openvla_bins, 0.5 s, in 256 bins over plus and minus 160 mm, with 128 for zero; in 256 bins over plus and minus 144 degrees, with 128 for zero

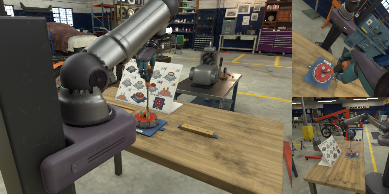R 9 -101 976, 0 94 34, -57 28 -77, 26, tips 15 25 124, 24 66 125, 7 66 125, -10 40 59, -21 40 53. Base. Camera 489, 0 -94 -34

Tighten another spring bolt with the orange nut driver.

106 130 116 128 132 129 27 128 132 127 128 127 128 127 126 127 127 129 127 128 129 127 128 128 128
